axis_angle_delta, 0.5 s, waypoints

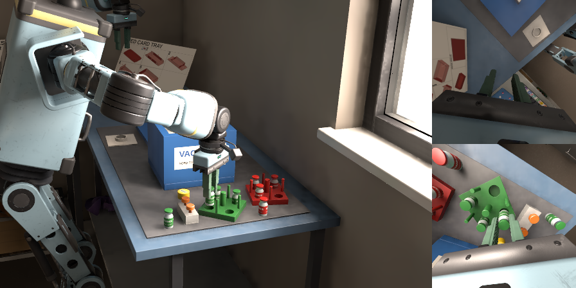R 365 -430 73, -1 0 -100, -78 -63 1, 23. L 295 372 319, 0 0 -100, -85 -52 0, 34. Base. Camera -97 -1655 715, 34 87 -36, 94 -35 3

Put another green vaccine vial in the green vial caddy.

right position: 0.0 0.0 -2.4; rotation: 0.47 -0.88 -0.02 0.2; gripper: 1.7
left position: 0.0 0.0 0.0; rotation: 0.65 0.73 0.21 0.1
base: 0.0 0.0 0.0
